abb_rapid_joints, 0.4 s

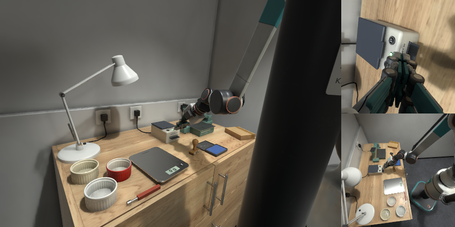R joints -18 38 157 23 52 56, 638 284 113, 49 48 -72, -51 -51 -69, 0. Torso joints 75. Camera -148 302 385, 97 5 -25, 6 -100 7
MoveAbsJ [-18.5,38.0,156.9,22.8,51.6,55.5], vmax, fine, tool0;
g_MoveTo 0.0;
Set_torso [74.6];

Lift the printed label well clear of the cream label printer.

MoveAbsJ [-18.3,26.6,145.2,23.1,51.3,55.3], vmax, fine, tool0;
